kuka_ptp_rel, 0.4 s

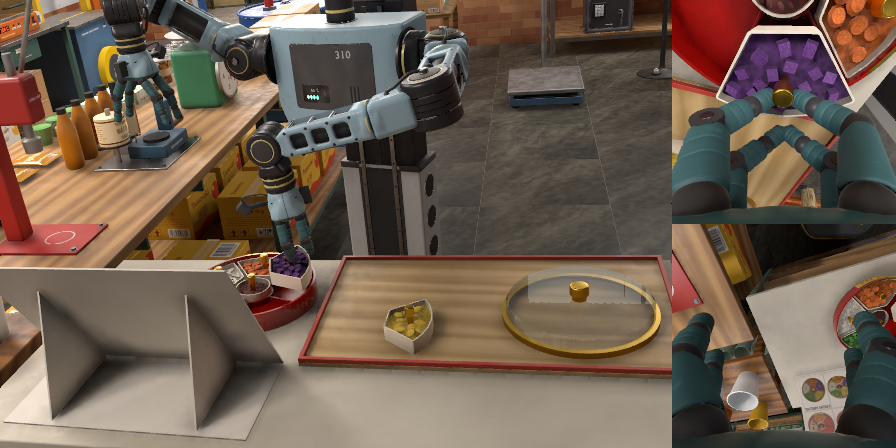R joints 4 118 18 121 -55 93 125, 351 -320 331, 0 0 -100, 0 100 0, 112, tips 19 -66 131, 19 66 131, -19 66 131, -19 -66 131. L joints 91 22 -102 99 -89 85 -71, 415 52 95, -6 11 -99, -85 -53 0, 8, tips 18 11 129, 19 -13 130, -19 -4 129, -19 5 130. Torso joints 714. Base. Camera 1523 803 751, -78 -47 -42, -46 88 -12

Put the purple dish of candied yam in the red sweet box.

L: PTP_REL {A1 -2.70, A2 -0.89, A3 -1.90, A4 -1.78, A5 -2.59, A6 -2.54, A7 -0.29}
L: GRIP(0.0)
L: SET_thumb({thumb_x -0.1, thumb_y 6.1, thumb_z 5.0})
L: SET_index({index_x 0.0, index_y -6.9, index_z 10.9})
L: SET_middle({middle_x 0.0, middle_y -7.0, middle_z 10.0})
L: SET_ring({ring_x 0.0, ring_y 7.0, ring_z 10.0})
